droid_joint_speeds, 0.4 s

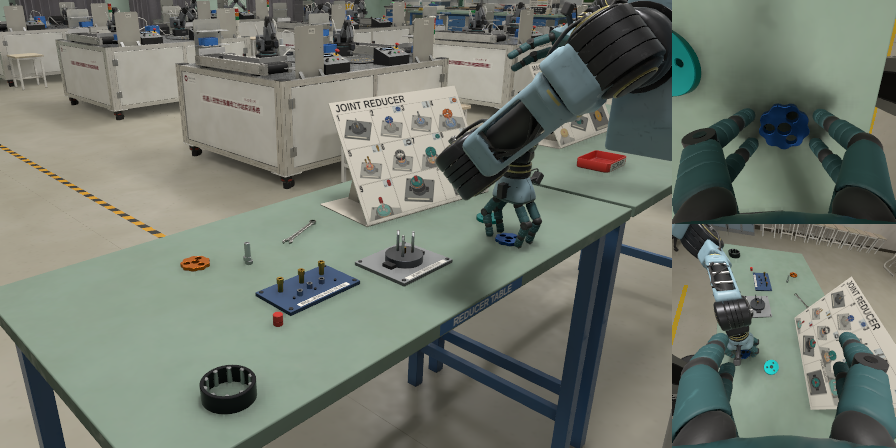R joints 1 65 17 125 -69 74 -141, 418 -217 345, 30 76 -57, 95 -22 21, 112, tips 19 -66 131, 19 66 131, -19 66 131, -19 -66 131. L joints 46 5 -81 88 46 -91 71, 354 -62 17, 0 0 -100, -99 12 0, 60, tips 19 38 131, 19 -38 131, -19 -37 131, -19 38 131. Torso joints 772. Base. Camera -259 1044 525, 67 -64 -37, -69 -72 -1

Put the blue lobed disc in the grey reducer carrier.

[0.00, 0.00, 0.00, 0.00, 0.00, 0.00, 0.00, 0.00, 0.000, 0.000, 0.000, 0.000, 0.000, 0.000, 0.000, 0.000, 0.000, 0.000, 0.000, 0.000, 0.00, 0.00, 0.00, 0.00, 0.00, 0.00, 0.00, 0.57, 0.000, -0.015, 0.000, 0.000, 0.013, 0.000, 0.000, 0.013, 0.000, 0.000, -0.013, 0.000, 0.000, 0.000, 0.000, 0.000]
